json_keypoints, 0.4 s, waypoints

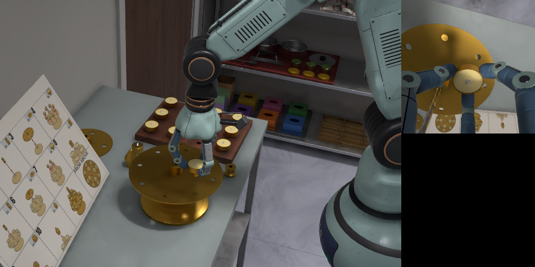R 379 -6 165, -1 0 -100, 55 84 -1, 34, tips 0 -25 146, 21 12 146, -22 12 146. Base. Camera 394 942 901, -2 -82 -57, -100 -2 6
{"arm": {"points": [380.8, -5.8, 284.9, 364.5, -28.4, 165.2, 393.8, 16.5, 164.7], "thumb": [0.0, -25.0, 146.4], "index": [21.3, 12.1, 146.4], "middle": [-21.6, 12.2, 146.3]}, "base": [0.0, 0.0, 0.000]}

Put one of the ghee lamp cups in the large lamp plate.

{"arm": {"points": [441.2, 20.3, 262.4, 431.3, 3.7, 142.4, 448.8, 38.3, 142.4], "thumb": [0.0, -16.0, 143.3], "index": [8.5, 5.4, 140.6], "middle": [-8.8, 5.4, 140.5]}, "base": [-0.1, 0.1, 0.000]}
